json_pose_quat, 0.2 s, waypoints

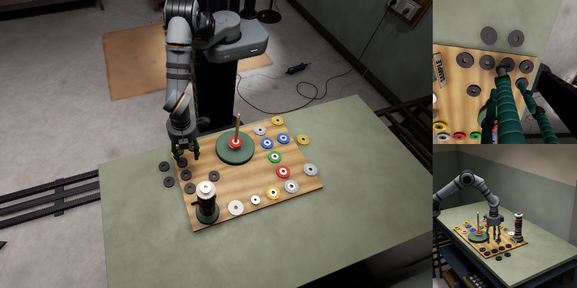R 497 -314 89, -1 0 -100, -64 -77 0, 66. Base. Camera 1012 -372 914, -53 19 -83, 33 94 0
{"arm": {"position": [0.497, -0.314, 0.089], "rotation": [0.001, 0.940, -0.341, -0.003], "gripper": 0.066}, "base": [0.000, 0.000, 0.000]}

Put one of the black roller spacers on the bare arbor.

{"arm": {"position": [0.498, -0.325, 0.067], "rotation": [0.000, 0.940, -0.342, 0.003]}}
